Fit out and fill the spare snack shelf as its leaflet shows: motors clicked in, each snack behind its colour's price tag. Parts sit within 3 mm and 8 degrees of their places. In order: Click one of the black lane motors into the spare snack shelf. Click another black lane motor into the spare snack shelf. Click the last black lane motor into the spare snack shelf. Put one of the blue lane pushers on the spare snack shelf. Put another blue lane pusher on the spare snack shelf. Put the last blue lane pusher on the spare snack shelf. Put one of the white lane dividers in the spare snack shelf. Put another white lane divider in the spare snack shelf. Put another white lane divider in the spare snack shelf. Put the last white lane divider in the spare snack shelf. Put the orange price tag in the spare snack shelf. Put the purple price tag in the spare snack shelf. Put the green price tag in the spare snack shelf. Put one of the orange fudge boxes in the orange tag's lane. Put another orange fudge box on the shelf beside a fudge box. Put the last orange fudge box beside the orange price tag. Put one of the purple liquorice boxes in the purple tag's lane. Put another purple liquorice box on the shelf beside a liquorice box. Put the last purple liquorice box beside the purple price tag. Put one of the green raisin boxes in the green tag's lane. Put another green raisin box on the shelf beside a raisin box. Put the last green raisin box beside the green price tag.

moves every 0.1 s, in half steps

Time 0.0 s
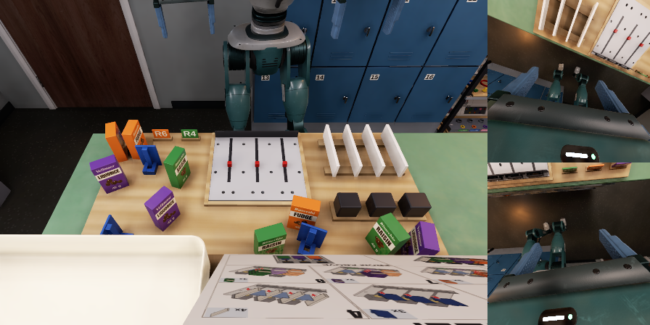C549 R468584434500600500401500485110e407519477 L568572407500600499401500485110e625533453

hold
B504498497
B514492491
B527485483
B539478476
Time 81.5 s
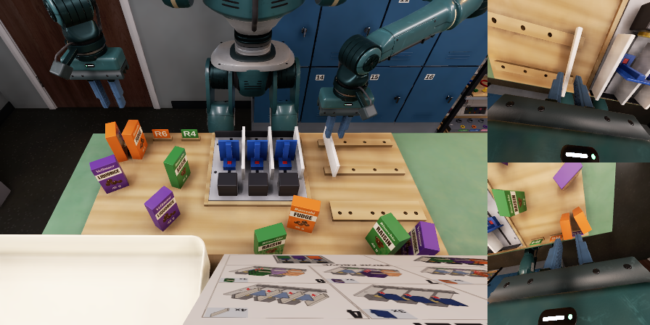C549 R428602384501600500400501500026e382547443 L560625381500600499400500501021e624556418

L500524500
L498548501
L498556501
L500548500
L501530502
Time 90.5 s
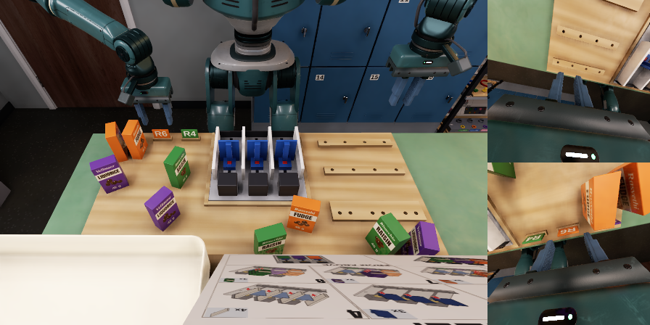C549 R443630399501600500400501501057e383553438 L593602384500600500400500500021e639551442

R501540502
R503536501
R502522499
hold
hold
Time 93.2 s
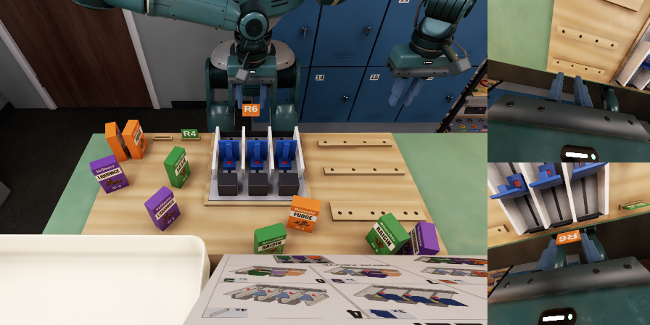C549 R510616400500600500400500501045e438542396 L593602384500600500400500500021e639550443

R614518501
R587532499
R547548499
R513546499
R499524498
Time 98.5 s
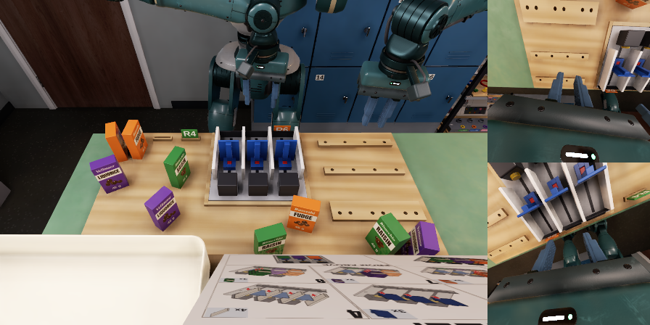C549 R512610394501600501402500522054e440541406 L572602366500600500402500521021e629550414

hold
hold
hold
hold
R477504501500498500503
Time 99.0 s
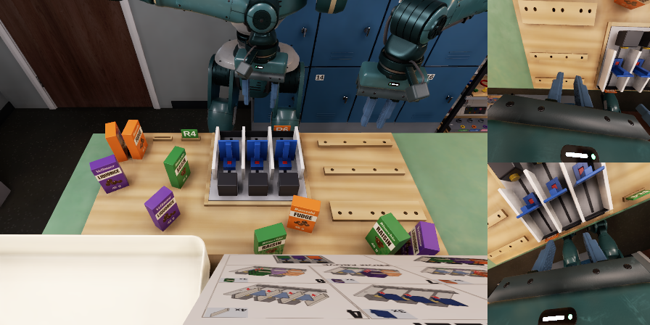C549 R512610394500600501402500522054e440541406 L572602366500600500402500521021e629550414

R450508503500496500500
R417514503500494500500
R392518504500494500500
R378520506500492500500
R377518507501492502500
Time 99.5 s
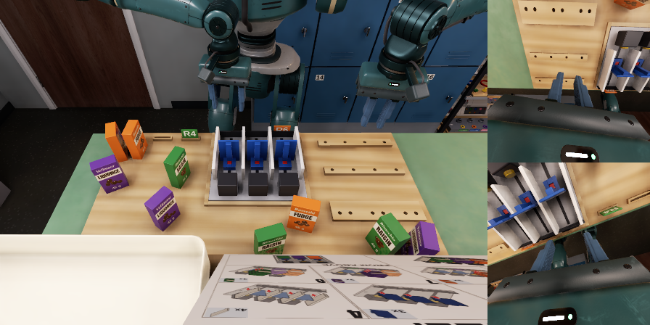C549 R489613395501600500401501517057e418543413 L571602366500600500402500521021e629550414

R375520508501492502500e403506564
R377520507501492502500e410504571
R378518506498492501500
R376518505498492501500
R376520505501492502500
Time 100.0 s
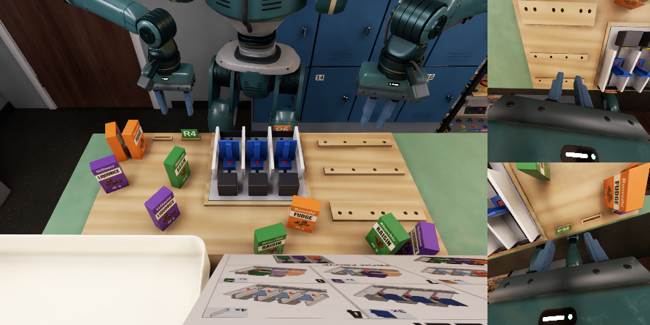C549 R456619397501600500400501509057e393546433 L572602366500600500402500521021e629550414

R374522506501492502500
R378524509501492502500e452514585
R387526508501492502500
R415532504
R447536503501496502500
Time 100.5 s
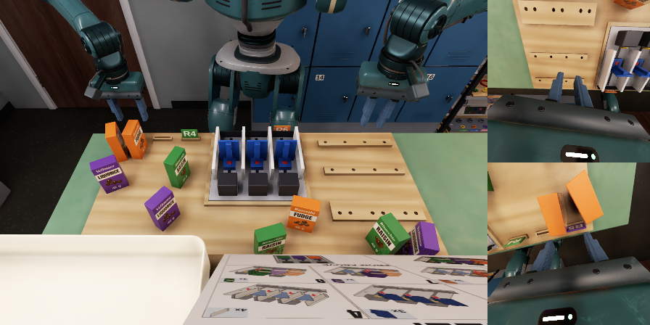C549 R426626399501600501400501503057e380551455 L571602366500600499402500521021e629550413

R477524501
R493510500
hold
R502500499
hold
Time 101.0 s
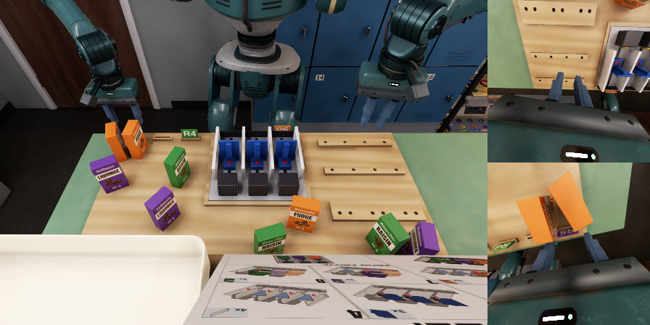C549 R423629399500600501400500501057e380553456 L572602366500600500402500521021e629550413

hold
hold
R501516502
R501534502
R501540502
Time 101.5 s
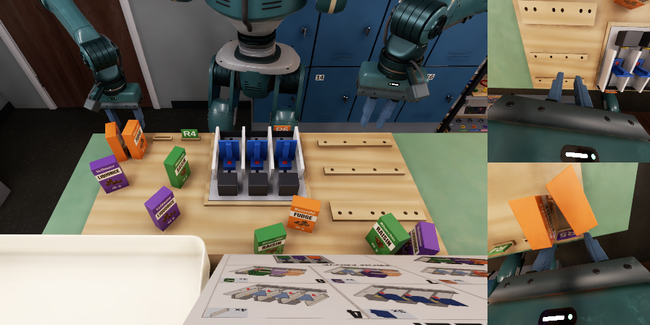C549 R423634399500600501400500501057e380554455 L572602366500600500402500521021e629550413

R501534502
R501520502
hold
hold
R500500500500500500483
hold
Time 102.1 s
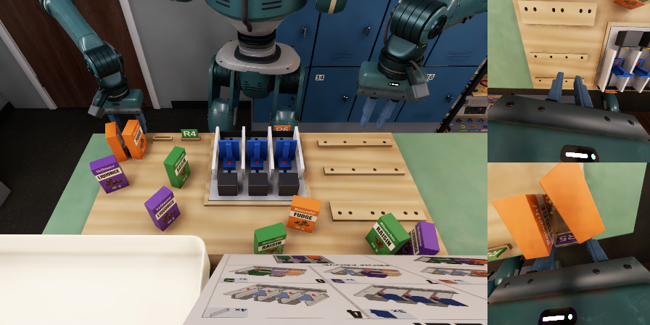C549 R423637399500600501400500501056e380556454 L572602366500600500402500521021e629550413

hold
hold
R500496500
R500478500500500500492
R502454499
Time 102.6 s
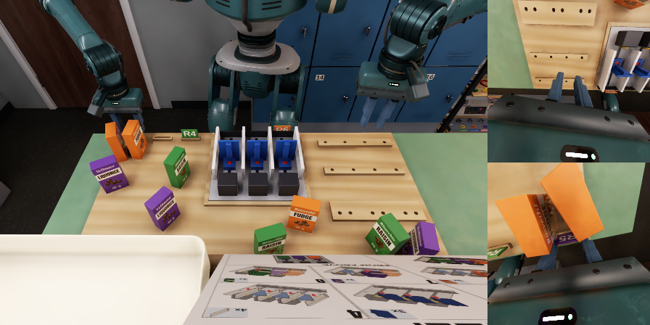C549 R423635399500600501400500501045e380555454 L571602366500600500402500521021e629550413

R508424497
R519406500500500500500e500466507
R549410500e508462486
R582428498500500500500e522462456
R603448499e534464434
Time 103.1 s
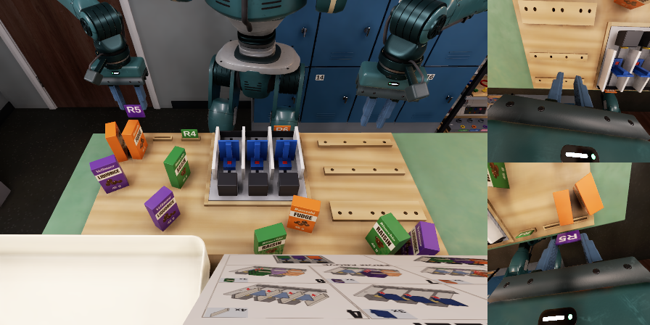C549 R433614399500600500400500501045e382546452 L571602366500600500402500521021e629550413

R613464500e544468423
R616474500e553470419
R619478501
R619480501
R619482501
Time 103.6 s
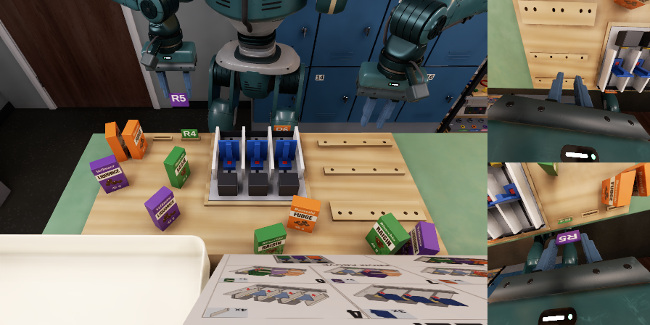C549 R465606399499600500400499501045e398539429 L572602366500600500402500521021e629550413

R616490500e587480428
R620496500e597482432
R619498501
R620502503
R612512501
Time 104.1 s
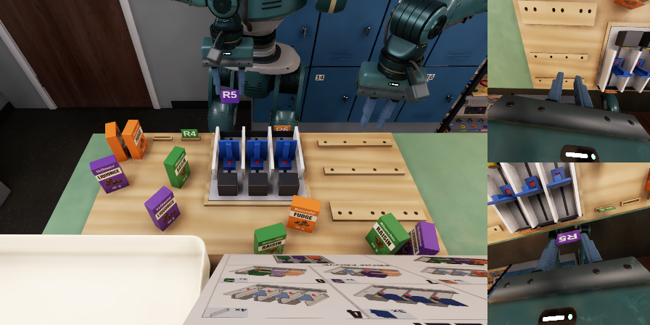C549 R497605399499600501400499501045e425535412 L572602366500600500402500521021e629550413

R597530500
R561564499
R525594498e534542483
R502588499
R498566501
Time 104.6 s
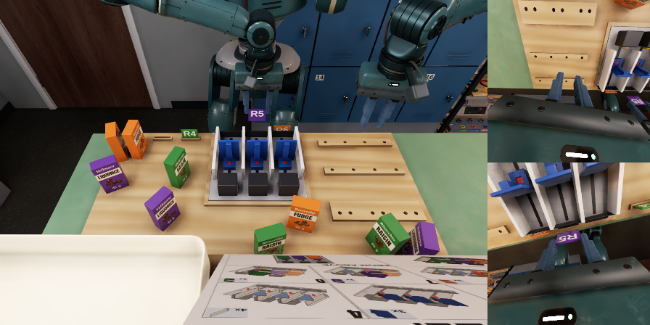C549 R511620399499600501400499501045e441544405 L572602366500600500402500521021e629550413

R498534501
R499512498
hold
hold
hold
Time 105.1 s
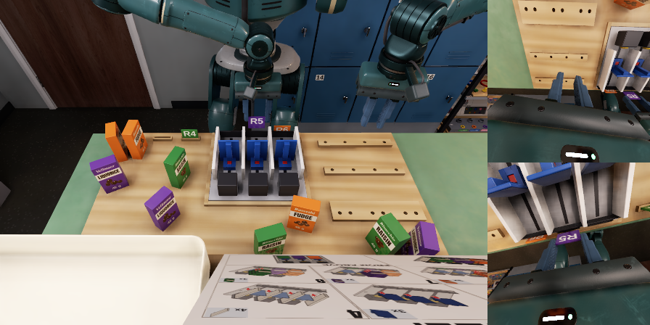C549 R511627399500600500400500501045e441547405 L572602366500600500402500521021e629550413

R498506501499498491500
R496512500500498481500
R494514499501500478500
R496514498501500483500
R496510498
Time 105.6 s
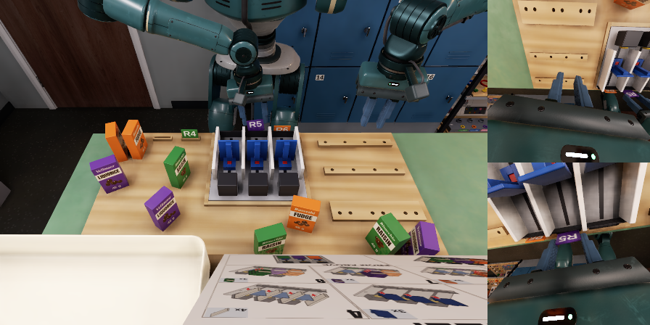C549 R510630399514599501401514501045e433551406 L571602366500600500402500521021e629550413

R495506496
R497504495498500508500
R498506497499500517500
R501510497499500522500
R502516499500500519500
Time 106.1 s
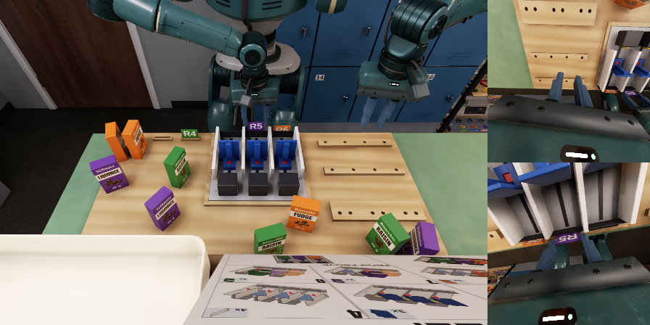C549 R510631399503600501400503500045e438550405 L572602366500600500402500521021e629550413

R500518500499500513500
R500516500
R500512500
R500508500
hold
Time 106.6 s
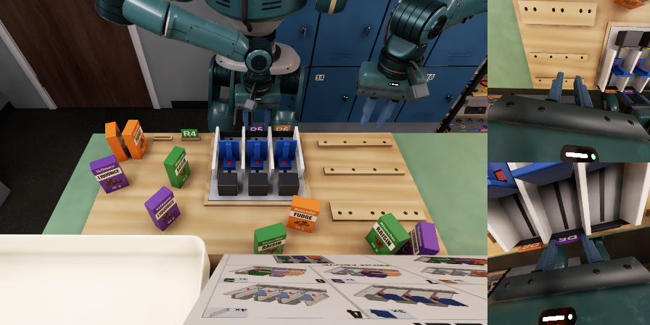C549 R510634399500600500400500500045e442551404 L572602366500600500402500521021e629550413

R498502501
hold
hold
R500502500502500499510
R500502500502500499509
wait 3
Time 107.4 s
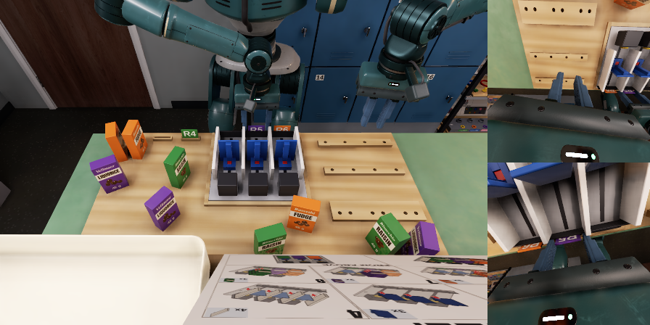C549 R510635399500600501400500500054e442552404 L572602366500600500402500521021e629550413

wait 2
R500498500
R500486500
R500464500
R488446500
R464436499
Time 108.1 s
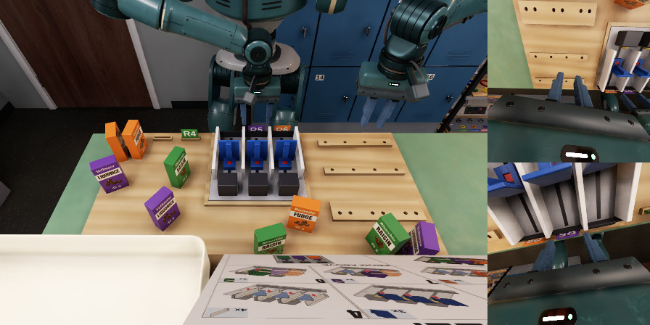C549 R510628399500600501400500500054e440548405 L572602366500600500402500521021e629550413

R433448499
R402474498
R383494498e397484543
R379500499
R379504499
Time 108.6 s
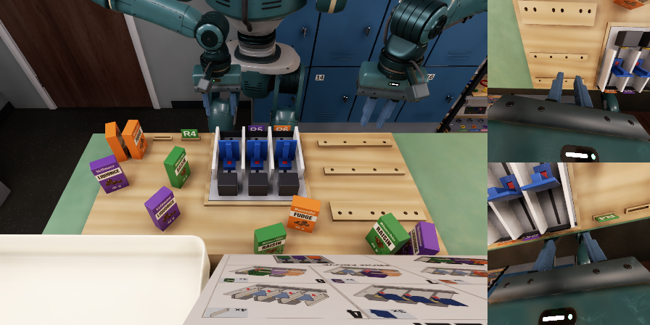C549 R484621399501600500400501500054e415542415 L571602366500600500402500521021e629550413

R383514498499502503500
R406526498
R445542499
R477540501
R493522500
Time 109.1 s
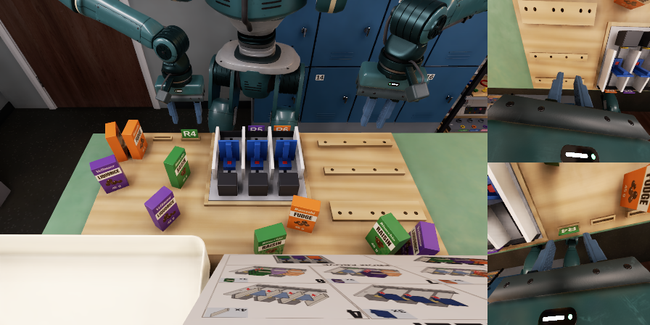C549 R464628399500600500400500501054e400547426 L572602366500600500402500521021e629550414

hold
hold
hold
hold
R501516502500500500503
R502534503
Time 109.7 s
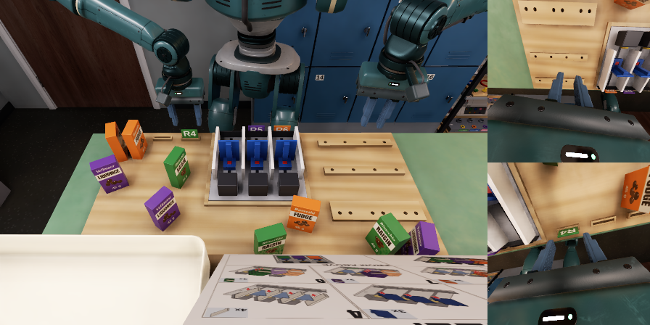C549 R464630399500600500400500501054e400548425 L572602366500600500402500521021e629550413

R501540502e508516490
R500536500
R500520500
hold
hold
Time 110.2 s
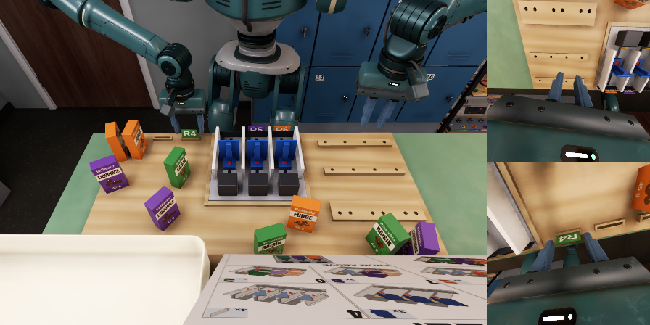C549 R464637399500600500400500501057e401551424 L572602366500600500402500521021e629550413

R500500500500500500483
hold
hold
hold
R500496500
